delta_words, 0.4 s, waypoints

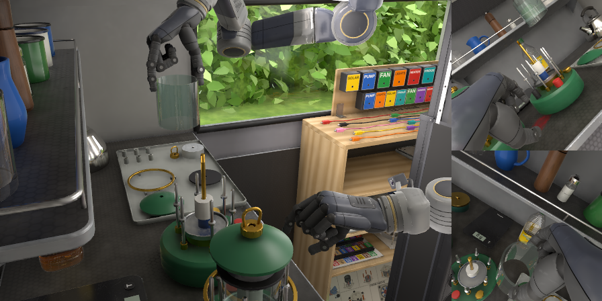R -92 175 730, 13 96 -25, -89 0 -45, 51, tips 15 2 125, 15 92 126, 6 45 63, -10 43 56, -22 42 51. L 131 415 577, -64 77 6, 76 64 -7, 29, tips 15 -16 124, 15 -77 125, 6 -44 74, -10 -40 66, -21 -39 59. Base. Camera 503, 0 40 92, 100 0 0

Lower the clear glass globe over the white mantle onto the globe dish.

R right 44 down 12 near 86 cw 3 close 15t502516500i502485500m500500500r500500500l501499500 L right 1 near 1 close 1t500500500i500500500m500500500r500500500l500500500 B500500500
